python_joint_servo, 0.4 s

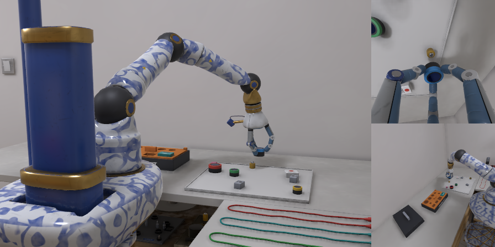R joints 4 56 -45 78 47 52 -37, 588 -307 84, 17 -11 -98, 91 -35 20, 36, tips 0 -25 146, 23 13 146, -23 13 146. Torso joints 528. Base. Camera -862 -522 401, 93 32 -15, 33 -94 -1
arm.servo_j([0.070, 0.982, -0.784, 1.358, 0.819, 0.901, -0.641])
arm.gripper.move(0.036)
arm.move_thumb(0.000, -0.025, 0.146)
arm.move_index(0.023, 0.013, 0.146)
arm.move_middle(-0.023, 0.013, 0.146)
torso.move(0.528)
base.move(0.000, 0.000, 0.000)

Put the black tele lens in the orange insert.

arm.servo_j([-0.192, 0.914, -0.850, 1.494, 0.785, 0.904, -0.429])
arm.gripper.move(0.021)
arm.move_thumb(0.000, -0.021, 0.145)
arm.move_index(0.017, 0.009, 0.143)
arm.move_middle(-0.016, 0.009, 0.144)
torso.move(0.527)
